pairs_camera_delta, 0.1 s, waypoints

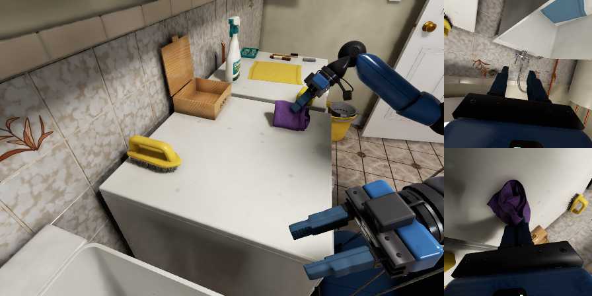R 253 -138 779, -64 66 39, -45 9 -89, 8. L 109 129 290, -91 37 17, 13 67 -73, 40. Base. Camera 1308, 0 -76 -65

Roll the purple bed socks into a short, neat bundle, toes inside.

R: position x=+4 y=+3 z=+12 rotation rx=-7.4 ry=-1.1 rz=+5.4 grip=-4 | L: position x=+0 y=+0 z=+0 | base forward=+1 left=-1 turn_left=+0.0
